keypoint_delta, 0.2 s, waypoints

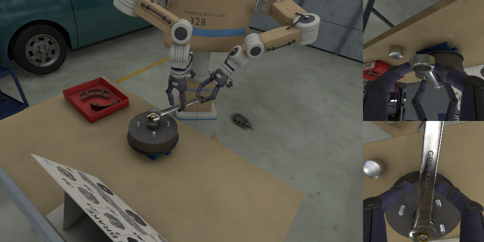R 25 587 776, 0 100 0, 63 0 -78, 35, tips 0 -26 146, 0 25 146. L 135 589 847, -59 77 -25, 39 1 -92, 28, tips 0 22 145, 0 -24 146. Base. Camera 744, 5 65 76, 100 -8 0

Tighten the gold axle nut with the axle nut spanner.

R502500498503500497495500502t500500500i500501500 L505500493491498515504499488t500469484i500548471 B500500500
